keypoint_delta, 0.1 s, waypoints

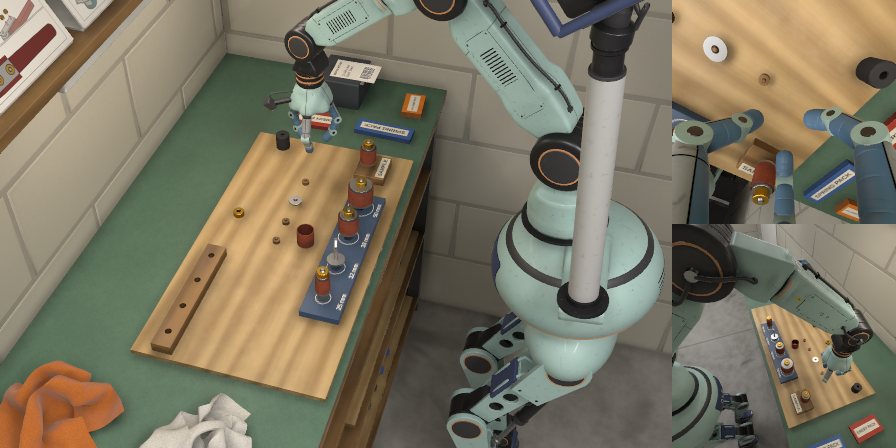R -51 1157 1483, 2 100 -1, 22 0 98, 43, tips 0 -30 146, 25 14 146, -26 16 146. Base. Camera 1268, 0 69 72, 100 0 0

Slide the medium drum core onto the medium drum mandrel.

R469511541501500495494500505t500501499i500500500m499500500 B500500500
